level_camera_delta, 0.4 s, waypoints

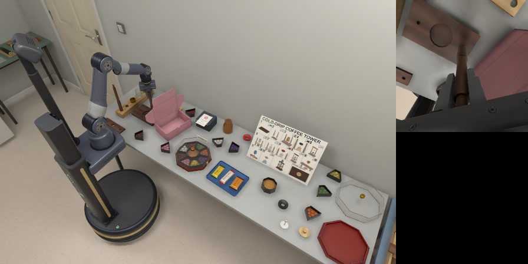R -392 1231 1510, 0 100 0, 99 0 17, 19. Base. Camera 1476, -3 73 68, 100 4 0

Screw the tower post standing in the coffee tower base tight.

R499501501500610499481 B500500500
